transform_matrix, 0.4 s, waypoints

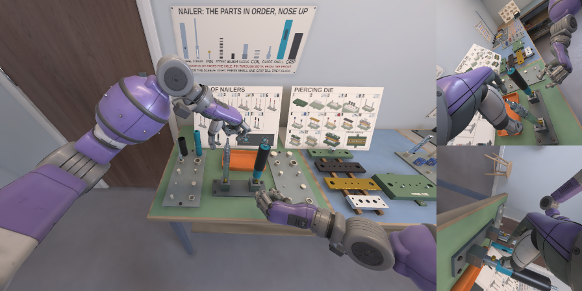R 434 -89 885, 87 37 -34, -39 92 0, 18, tips 15 24 124, 15 70 126, 6 44 74, -10 40 66. L 496 42 1017, 2 -5 -100, -40 92 -5, 41, tips 15 -4 124, 16 -77 108, 6 -44 74, -10 -40 66. Base. Head 10 42. Camera 176 14 1296, 73 13 -67, 17 -99 0
right matrix: -0.309 -0.393 0.866 0.434 -0.136 0.919 0.369 -0.089 -0.941 -0.004 -0.337 0.885; gripper: 0.018; thumb: 0.015 0.024 0.124; index: 0.015 0.070 0.126; middle: 0.006 0.044 0.074; ring: -0.010 0.040 0.066
left matrix: -0.918 -0.396 0.021 0.496 -0.396 0.917 -0.049 0.042 0.000 -0.053 -0.999 1.017; gripper: 0.041; thumb: 0.015 -0.004 0.124; index: 0.016 -0.077 0.108; middle: 0.006 -0.044 0.074; ring: -0.010 -0.040 0.066
base: 0.000 0.000 0.000
head: 0.173 0.733

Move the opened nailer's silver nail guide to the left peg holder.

right index: 0.015 0.069 0.126
left matrix: -0.918 -0.396 0.023 0.496 -0.396 0.917 -0.049 0.042 -0.001 -0.054 -0.999 1.011; gripper: 0.021; thumb: 0.017 -0.021 0.106; index: 0.017 -0.066 0.108; middle: 0.006 -0.043 0.075
